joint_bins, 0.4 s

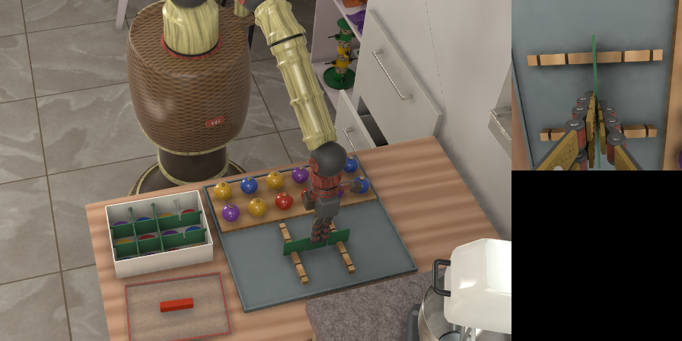R joints -4 44 22 67 0 46 102, 743 48 67, 0 0 -100, -99 15 0, 2. Torso joints 200. Base. Camera 1717 -641 1557, -61 31 -73, 43 90 3

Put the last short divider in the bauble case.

133 105 126 141 127 141 106 0 128 128 128 128
